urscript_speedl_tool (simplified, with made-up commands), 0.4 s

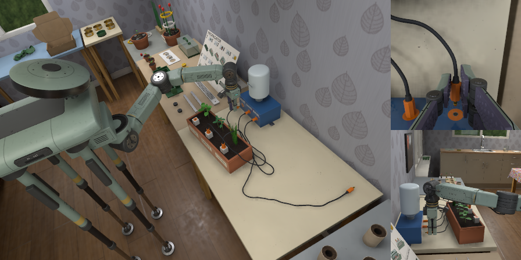R 35 944 1052, 0 100 0, -42 0 91, 13. Base. Camera 1001, -14 71 69, 98 20 0

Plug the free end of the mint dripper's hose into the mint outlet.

speedl(in_tool([-0.003, 0.000, 0.004, 0.00, 0.00, 0.00]), a=5)
rq_move(254)
set_base([0.000, 0.000, 0.000])
